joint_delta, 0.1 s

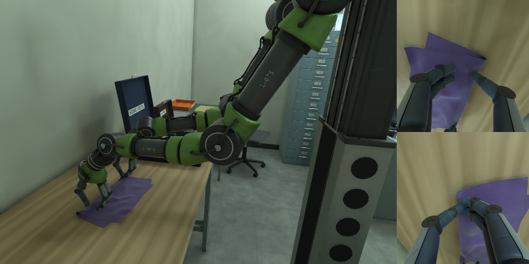R joints -15 20 63 -20 -37 -152, 664 -88 852, 14 2 -99, -99 3 -14, 0, tips 0 -4 145, 12 3 145, -12 1 146. L joints -10 20 64 -14 -42 -159, 664 132 859, 7 -1 -100, 100 6 7, 26, tips 0 22 146, 12 -21 146, -12 -21 146. Torso joints 745. Base. Camera 219 775 1356, 15 -94 -31, -98 -17 5

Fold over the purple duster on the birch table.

R500500500500500500501t500501497i500503499m500503498 L500500500500500500501t500500500i500499500m500500500 B500500500
